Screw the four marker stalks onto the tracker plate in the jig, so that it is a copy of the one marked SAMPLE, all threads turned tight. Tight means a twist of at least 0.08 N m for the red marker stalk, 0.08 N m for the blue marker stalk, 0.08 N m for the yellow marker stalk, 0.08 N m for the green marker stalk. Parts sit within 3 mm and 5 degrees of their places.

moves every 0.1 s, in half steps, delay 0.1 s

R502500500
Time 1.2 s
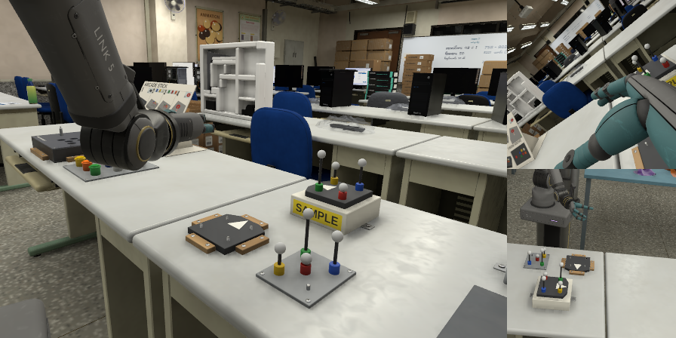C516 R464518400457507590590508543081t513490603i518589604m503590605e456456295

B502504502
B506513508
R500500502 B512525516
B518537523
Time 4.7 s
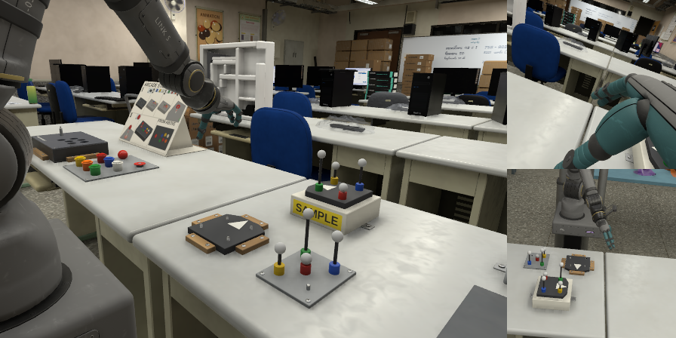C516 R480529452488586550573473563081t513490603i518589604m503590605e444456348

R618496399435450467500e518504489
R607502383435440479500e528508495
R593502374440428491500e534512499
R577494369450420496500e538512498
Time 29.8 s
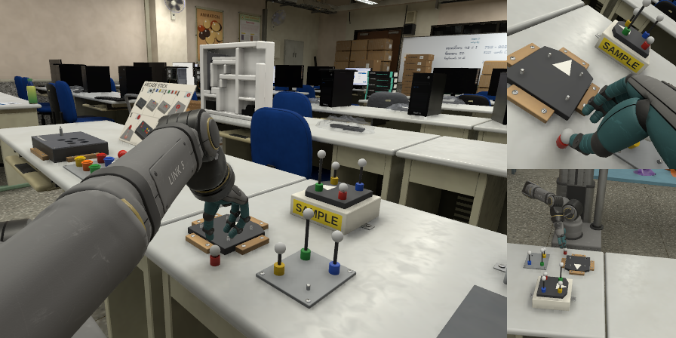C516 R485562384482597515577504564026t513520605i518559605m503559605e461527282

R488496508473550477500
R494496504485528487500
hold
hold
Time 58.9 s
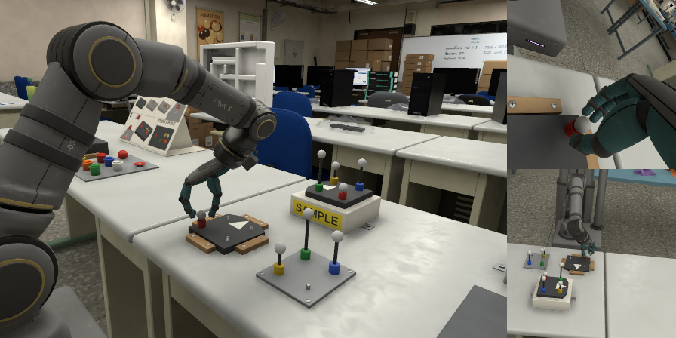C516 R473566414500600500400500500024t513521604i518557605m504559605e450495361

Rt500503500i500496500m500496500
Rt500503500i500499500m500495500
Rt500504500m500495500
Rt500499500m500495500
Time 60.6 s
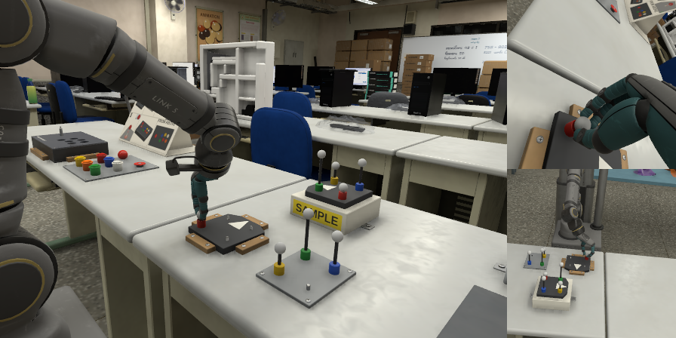C516 R473566413500600499477501597011t512527604i518552605m503550605e434485340

R500498502502624500500e432500461
R502498502504614498500
R502498504502606498500e421508517
R502498504502600498500
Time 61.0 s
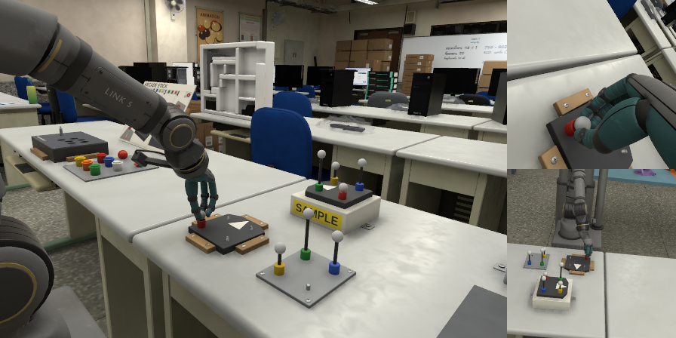C516 R473566413499600499546501589011t512528604i518553605m503550605e423485332

R502498504502604498500
R502498502502616498500t503510497i500492498e403532578
R504500502502630498500t503512496i499491497
R504504502500640500500e405568626
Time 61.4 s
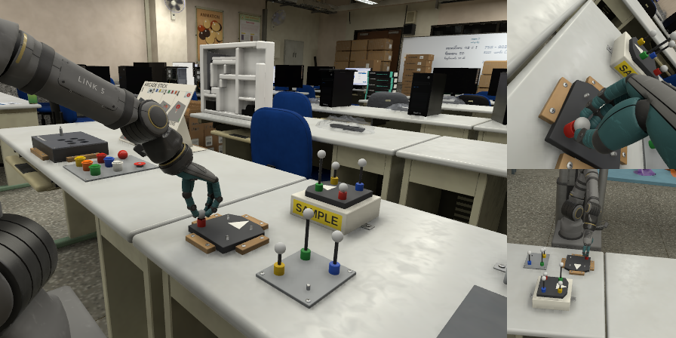C516 R473565414500600500589500546011t512527604i518552605m503549605e409488339

R502506500500644500500t503513496i499491497
R502508500500646500500i500492497
R500506500500646500500
R502504502500646502500
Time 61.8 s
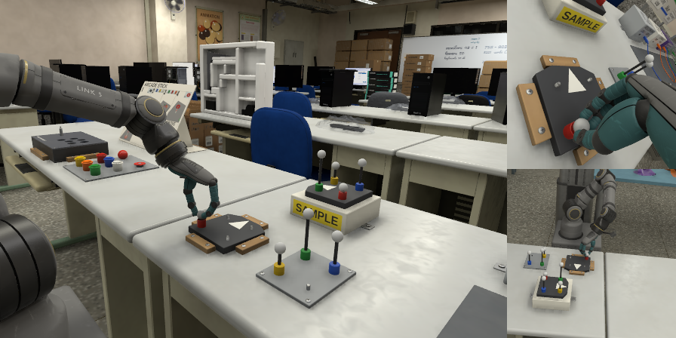C516 R473565413501600500594499466011t511526604i518550605m503548604e396500361

R500504502500628502500t503509498i499496499m500499500
R500502502500586502500t501502500i499500500m500499500
R500502502t501499500i500501500m500501500
Rt501499500i500502500m500502500
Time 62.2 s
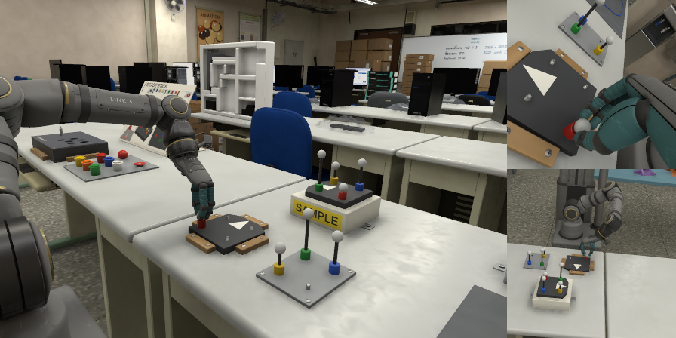C516 R473566413501600499553499415012t510525605i517551605m503549605e400511379

Rt502499500i500503500m500503500
Rt502498500i500503500m500503500
Rt502495499i500506500m500509500
Rt501496499
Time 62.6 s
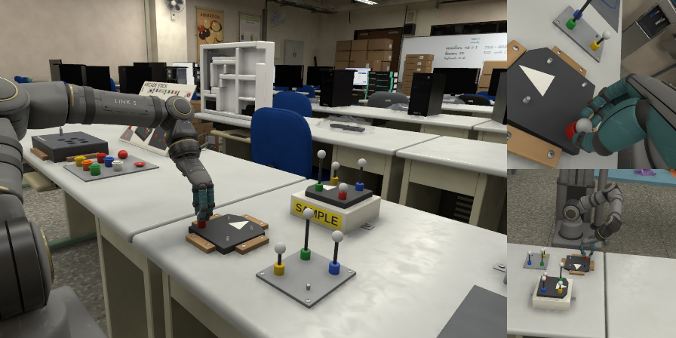C516 R473566414501600499551499414018t511523605i518554605m503552605e401512381

Rt501498500
hold
R502498500500482500500
R502498500500440500500
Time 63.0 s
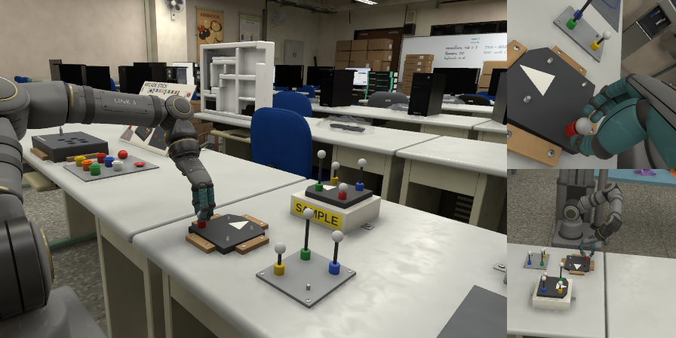C516 R473566414500600500551499414027t512520604i518558605m503559605e401512381

R502498500500398500500
R500498500500370500500e467426385
R500500498500358500500
R500500498500354500500
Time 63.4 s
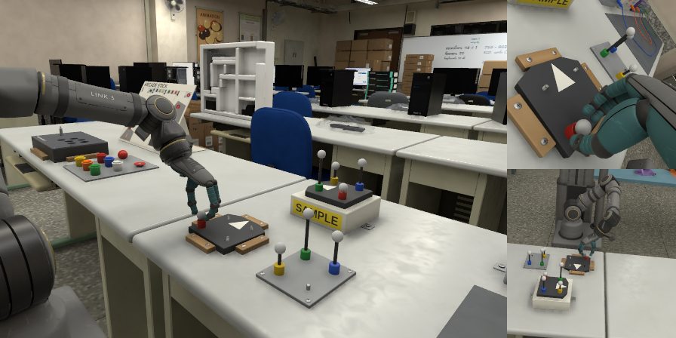C516 R473565414500600500589500454026t512520604i518558605m503559605e396506370

R500500500500354500500i500501500
R498502500500360500500
R498506500500366500500
R500508498498380500500
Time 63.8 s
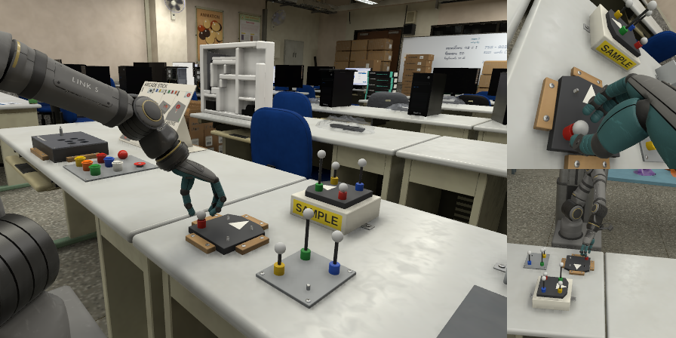C516 R473565414500600501594500535027t512520604i518559605m503559605e402491347

R502508498498392498500
R504506498498400498500
R504504498500402498500
R504504498500404500500
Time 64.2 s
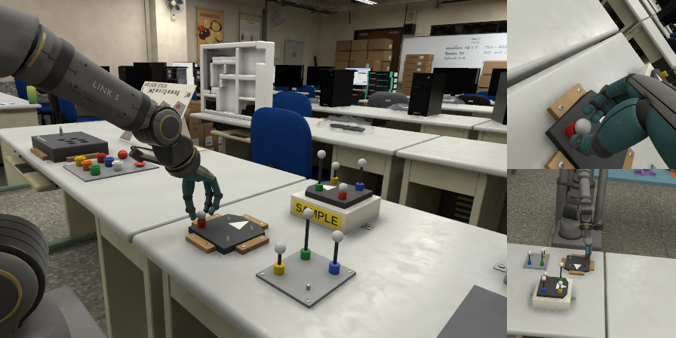C516 R472566414500600499555501583027t512520604i518559605m503559605e418485334

R504502500500400500500
R504500502502386500500
R504496502502370500500
R504496502504358500500
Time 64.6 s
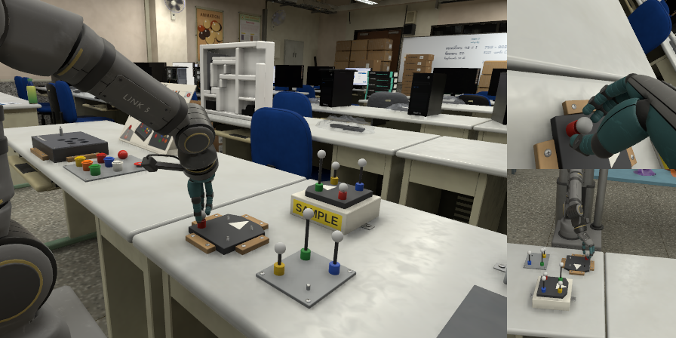C516 R472566413500600498499502600027t512520604i518559605m503559605e428485334

R502498500502354500500
R502498498502354502500
R502500498500354502500
R504500498498354502500
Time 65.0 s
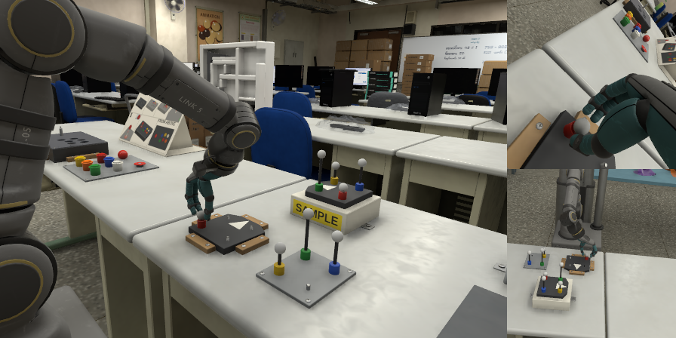C516 R473566414501600500425501567027t512520604i518559605m503559605e440487347

R504500498498364502500
R504500498498406502500
R502500500500450502500
hold
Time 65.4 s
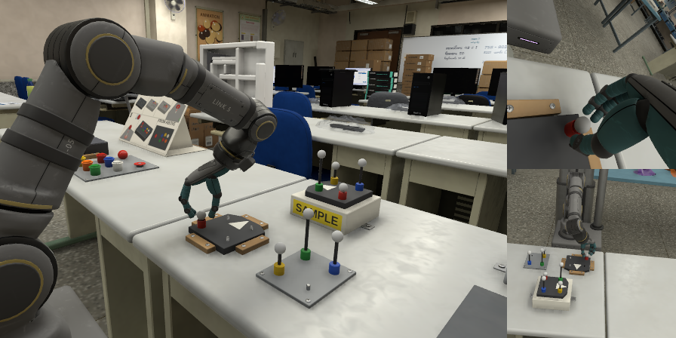C516 R473566414500600500400500503027t512520604i518559605m503559605e450494360

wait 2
Ri500501500
R502498498t501501500
Rt501505499i500498500m501499500
Rt500502500i500499500
Rt500504500i500497500m500496500
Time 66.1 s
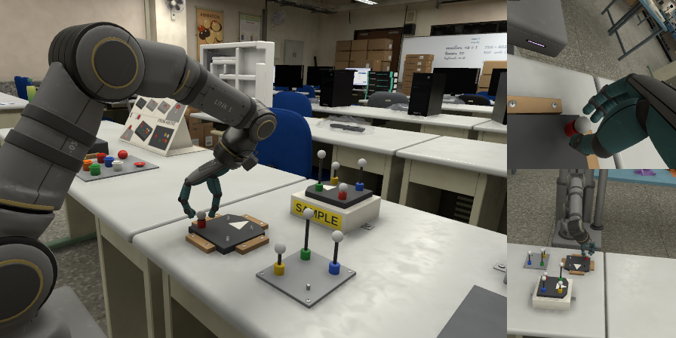C516 R473566414500600500400500499026t513521604i518560605m503559605e451495361

R500498500t500503500i500497500
Rm500496500
Rt500503500i500497500m500496500
Rt500503500i500497500m500496500
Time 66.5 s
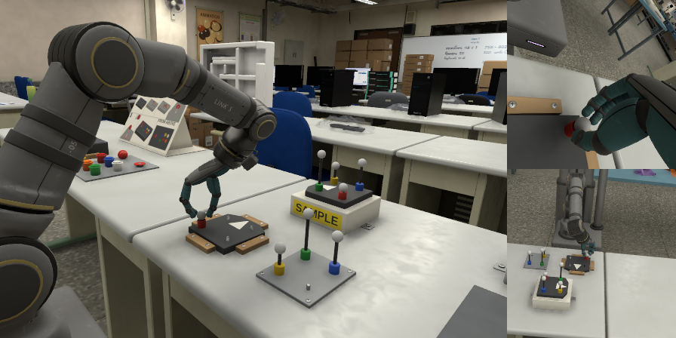C516 R473566414500600500400500499018t513525604i518556605m503555605e451495361

Ri500497500m500496500
Rt500498500i500497500m500496500
Ri500501500m500496500
Rt500501500i500501500m500500501
Rt500507498i500498499m500500499
Rt501511498i500494499m500498499
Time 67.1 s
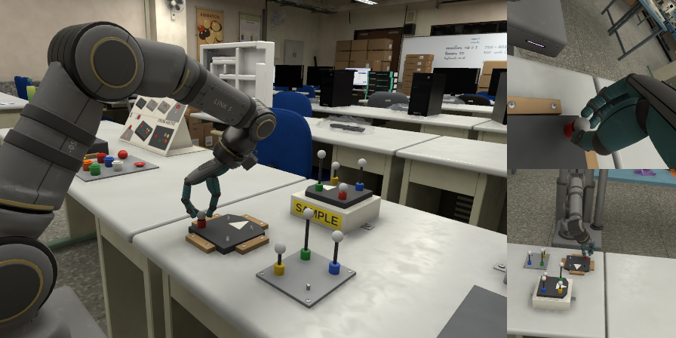C516 R473566414500600500400500499015t513525604i518554605m503551606e451495361

Rt500506499i500496500m500499499
R500500500500506500500t500506498i500496499m500498499
R500500500500542498500t501507498i500495499m500497499
R500500500500584498500t501508498
R500500498500614500500i499495498
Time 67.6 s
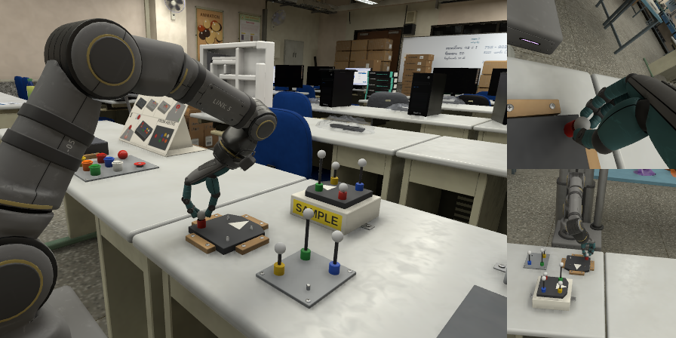C516 R473566414501600500401501511012t513527604i518553605m503550605e450494360

R502500498500628502500t501509498i499494498
R502500498502632502500t502510497m501497499
R502500500502634500500t502512496i500493498
R502500500500634500500t503513496m501496499
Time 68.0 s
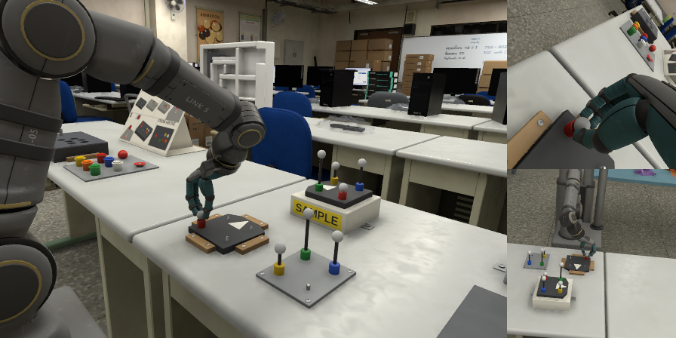C516 R473566414500600500433501574011t512527604i518552605m503550605e442488349

R500502500500632500500i499492498
R500502500500630500500
R500500500502628500500
R502500500504618498500e429502473
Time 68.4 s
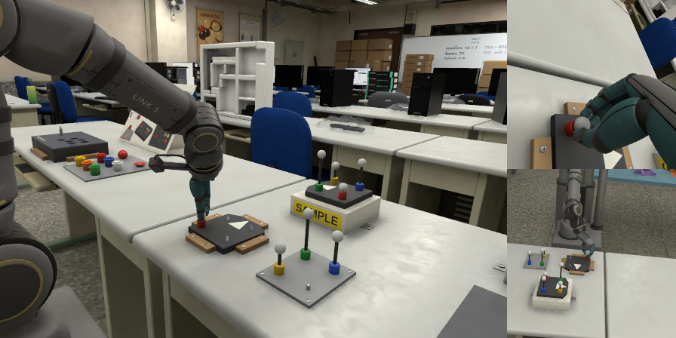C516 R473566413500600498503502600011t512528604i518553605m504550605e430485336

R502500502504608498500
R502500502502604498500
R500500504500608500500
R502500504500616500500
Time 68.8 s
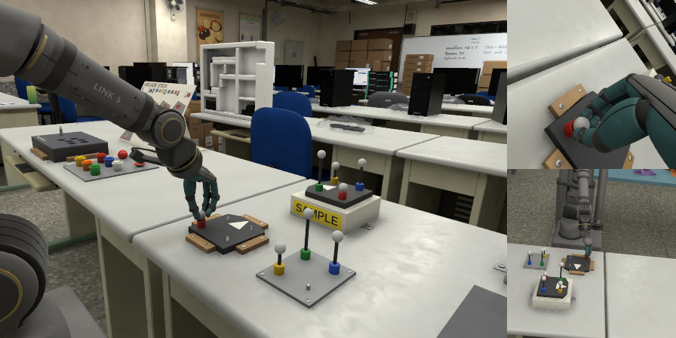C516 R473566413500600500562500578011t513528604i517552605m504550605e418485333

R502500502500624498500e402542590
R504502502500630498500
R504504502500632498500
R504506500500628500500t502510497i500494498
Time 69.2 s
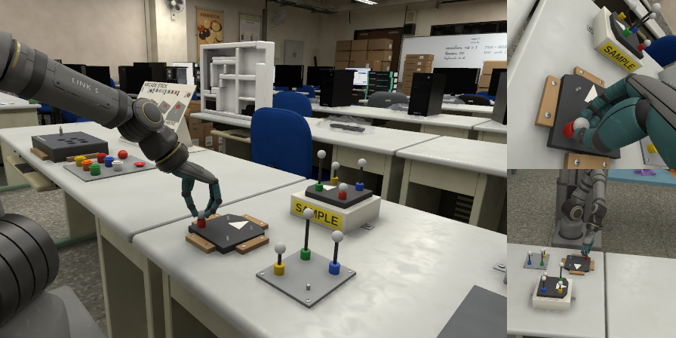C516 R473565414500600500598500520010t512527604i517551605m504549605e403491346

R502504500500592500500t501504499i500499500m500499500
Rt500501500i500502500m500501500
Rt501500500i500503500m500502500
Rt501500500i500503500m500503500
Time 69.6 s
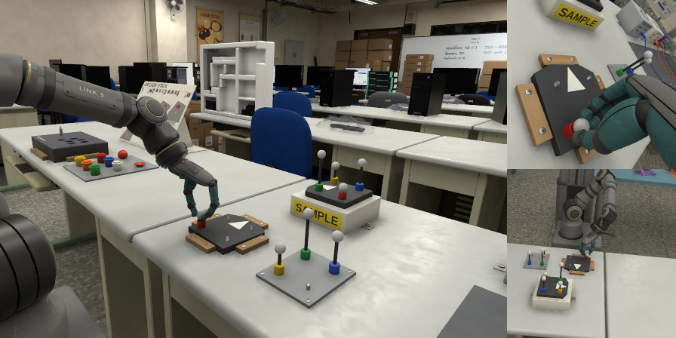C516 R473566413501600500596499471013t512525605i517552605m504549605e396499361

Rt501499499i500503500m500504500
Rt501496499i500506500m500508500
Rt501495499i500505500m500508500
Rt501495500
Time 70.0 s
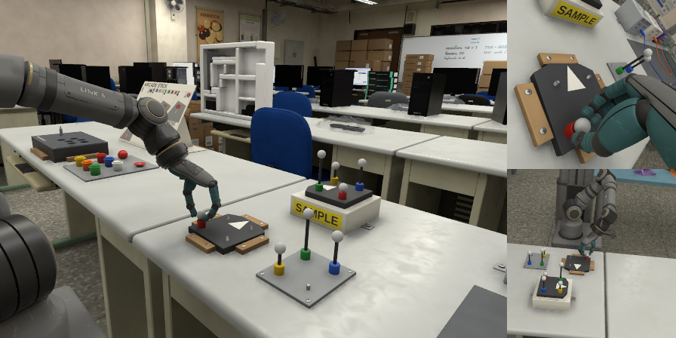C516 R473566414500600500596500470021t512522604i518557605m504555605e396500362

Rt500498500
R502500500500496500500
R502500500500468500500
R502498500500436500500
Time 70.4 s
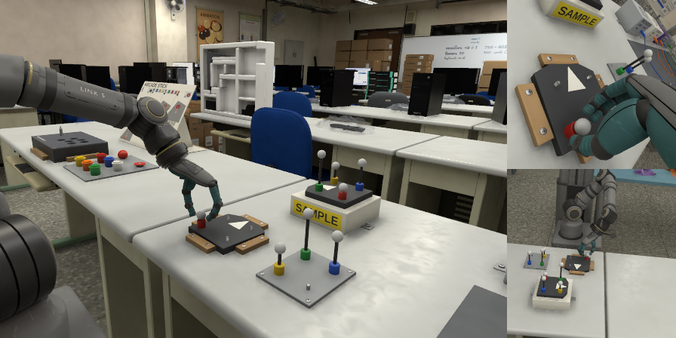C516 R473566414500600500596500472028t513519604i518559605m504559605e396500362

R502498500500412500500
R500500500500402500500
R500502500500398500500
R500504498498404500500
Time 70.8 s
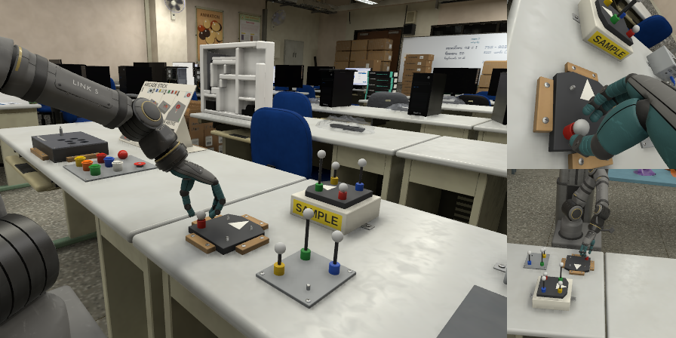C516 R473565414500600500598500520028t513519604i518559605m504560605e400493350

R502504498498432500500
hold
R502502500500486500500
hold
